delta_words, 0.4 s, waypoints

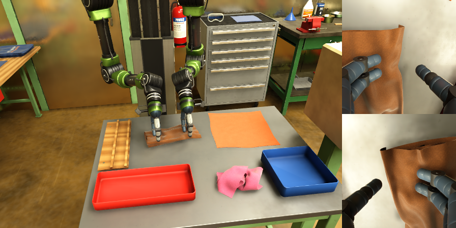R -84 670 875, 4 95 -30, -15 30 94, 50, tips 0 -34 145, 12 34 146, -12 31 147. L 51 671 900, 4 95 -31, 16 -31 -94, 50, tips 0 34 146, 12 -34 147, -12 -33 147. Base. Camera 1560, -2 54 84, 100 4 0

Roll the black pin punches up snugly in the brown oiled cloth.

R down 1 away 2 tipaway 0 open 1t500500500i500499500m500502499 L down 1 away 2 tipaway 0 open 2t500500500i500501500m500496500 B500500500
